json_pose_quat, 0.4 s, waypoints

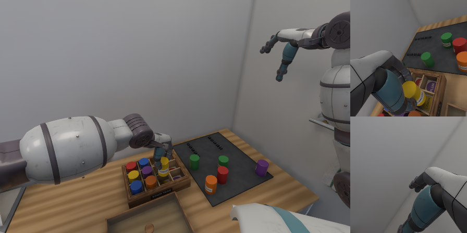R 788 99 539, 52 24 -82, 74 35 57, 119, tips 21 -14 152, 30 130 154, 6 130 155. L 534 477 171, 1 1 -100, -100 7 -1, 42, tips 20 -26 153, 34 -88 155, 9 -89 154. Base. Camera 62 257 663, 83 28 -48, 30 -95 -3
{"right": {"position": [0.788, 0.099, 0.539], "rotation": [0.163, 0.513, 0.804, 0.252], "gripper": 0.119, "thumb": [0.021, -0.014, 0.152], "index": [0.030, 0.130, 0.154], "middle": [0.006, 0.130, 0.155]}, "left": {"position": [0.534, 0.477, 0.171], "rotation": [0.004, -0.681, 0.732, 0.001], "gripper": 0.042, "thumb": [0.020, -0.026, 0.153], "index": [0.034, -0.088, 0.155], "middle": [0.009, -0.089, 0.154]}, "base": [0.000, 0.000, 0.000]}

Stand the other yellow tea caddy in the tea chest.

{"left": {"position": [0.532, 0.475, 0.135], "rotation": [0.001, -0.681, 0.732, -0.004], "gripper": 0.027, "thumb": [0.022, -0.042, 0.150], "index": [0.033, -0.081, 0.153], "middle": [0.009, -0.081, 0.152]}}
